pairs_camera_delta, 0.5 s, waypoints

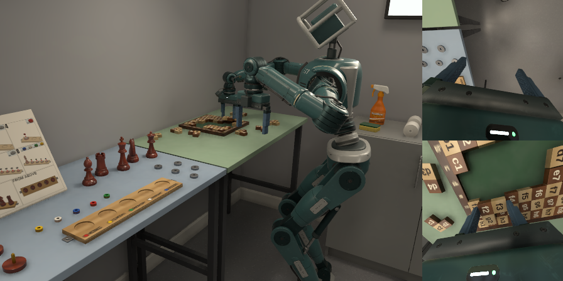R 96 -136 2078, -1 95 31, -85 -18 50, 58. L 141 -48 1316, -2 95 30, 67 24 -70, 110. Base. Camera 1373, 2 -95 -31

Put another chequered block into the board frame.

R: position x=+0 y=+3 z=+1 rotation rx=+0.0 ry=-0.4 rz=-0.1 grip=-11 | L: position x=+0 y=+0 z=+0 | base forward=+0 left=+0 turn_left=+0.0
